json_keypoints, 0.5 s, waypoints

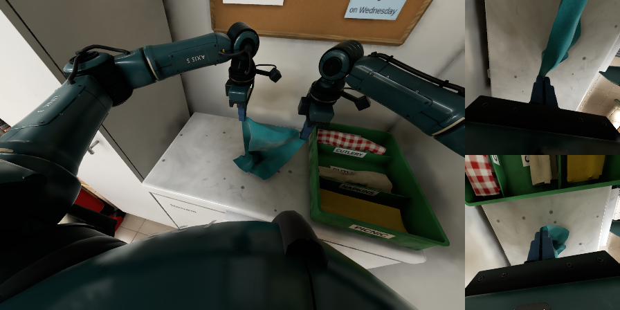R 529 -73 181, 9 0 -100, -99 -11 -9, 2. L 531 129 197, 9 -3 -100, -100 -4 -9, 2. Base. Camera 103 24 509, 62 20 -75, 31 -95 0
{"right": {"points": [518.0, -72.8, 300.9, 540.3, -71.3, 182.4, 518.2, -73.8, 180.3]}, "left": {"points": [520.2, 131.8, 316.8, 519.9, 128.3, 196.4, 542.0, 129.1, 198.3]}, "base": [0.0, 0.0, 0.000]}

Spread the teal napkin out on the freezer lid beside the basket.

{"right": {"points": [533.4, -82.6, 351.8, 563.3, -81.6, 234.9, 538.5, -83.0, 231.2]}, "left": {"points": [534.3, 125.0, 353.1, 538.8, 125.0, 232.6, 563.2, 125.9, 236.0]}, "base": [-0.1, 0.1, 0.000]}
